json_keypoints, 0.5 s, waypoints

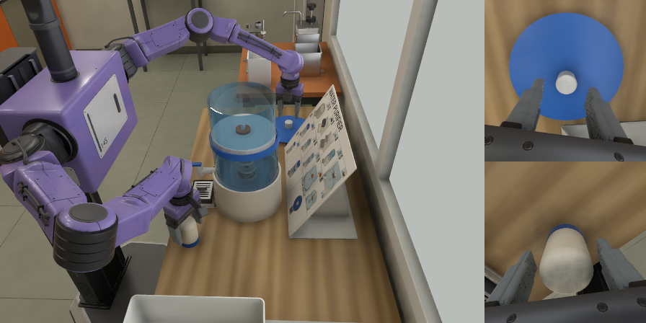R 337 -131 48, 0 0 -100, -45 -89 0, 78. L 606 435 80, 0 0 -100, 98 -20 0, 53. Base. Camera 609 -789 850, -12 76 -63, 99 12 -5
{"right": {"points": [336.6, -131.2, 168.1, 358.9, -87.4, 48.1, 314.2, -175.0, 48.1]}, "left": {"points": [606.1, 434.5, 200.2, 641.9, 427.2, 80.1, 569.9, 441.8, 80.2]}, "base": [0.0, 0.0, 0.000]}

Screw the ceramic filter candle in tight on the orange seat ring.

{"right": {"points": [336.7, -131.3, 168.1, 351.0, -103.3, 48.1, 322.4, -159.4, 48.1]}, "left": {"points": [606.3, 434.6, 199.8, 642.1, 427.3, 79.8, 570.1, 441.9, 79.9]}, "base": [0.1, 0.0, 0.000]}
